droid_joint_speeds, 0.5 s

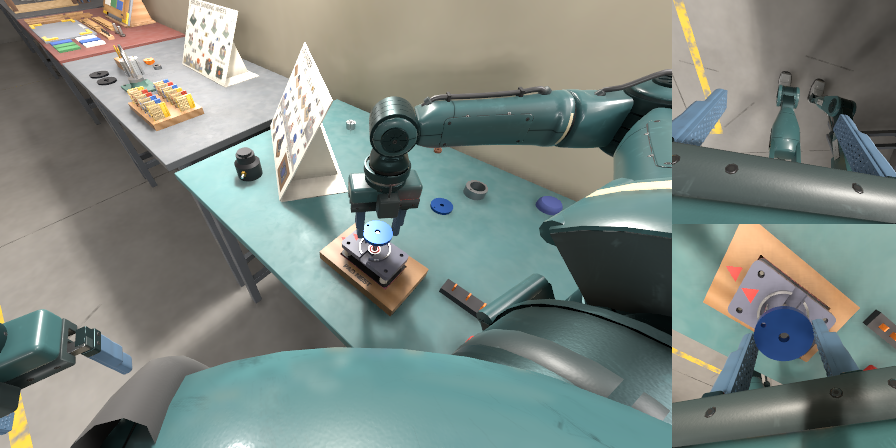R joints 87 70 -95 126 85 -86 82, 354 -279 129, -1 -2 -100, -43 -90 2, 57. L joints 103 58 -107 135 -89 81 -104, 318 200 154, -1 0 -100, 0 -100 0, 110. Torso joints 458. Base. Head -30 48. Camera 98 -40 525, 58 -33 -74, -50 -87 0

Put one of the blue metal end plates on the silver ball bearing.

[-0.11, -0.02, -0.05, -0.03, -0.13, 0.11, 0.01, 0.58, 0.00, 0.00, 0.00, 0.00, 0.00, 0.00, 0.00, 0.00, 0.000, 0.000, 0.000, 0.000, 0.00, 0.00]
